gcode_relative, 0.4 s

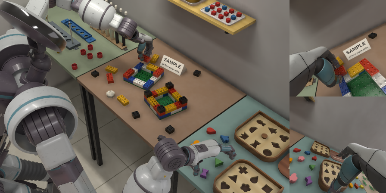R 598 -497 187, 37 -4 -93, 92 -11 38, 119, tips 21 -14 152, 30 130 154, 6 130 155. L 748 334 80, -3 -2 -100, -91 -42 4, 26, tips 21 -36 153, 30 -82 154, 6 -82 154. Base. Camera 4 -1107 1281, 34 65 -68, 89 -46 -1

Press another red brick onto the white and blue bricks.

T2 G91 G1 X-10.0 Y-3.0 Z-16.8 A-0.2 B0.2 C1.6 S10.9
